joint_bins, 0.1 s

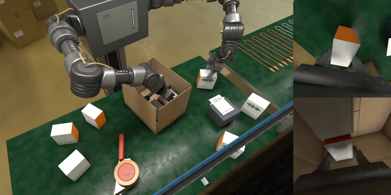R joints 94 10 -111 99 -40 4 -95, 480 61 109, -4 50 -87, -100 -9 0, 64. L joints 105 47 -123 98 -65 23 7, 484 344 110, -19 -20 -96, 73 -68 0, 59. Torso joints 714. Base. Camera 909 -367 875, -51 34 -79, 57 82 -2

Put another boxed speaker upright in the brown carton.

128 128 128 128 128 128 128 171 136 124 128 134 124 133 118 129 128 128 128 128
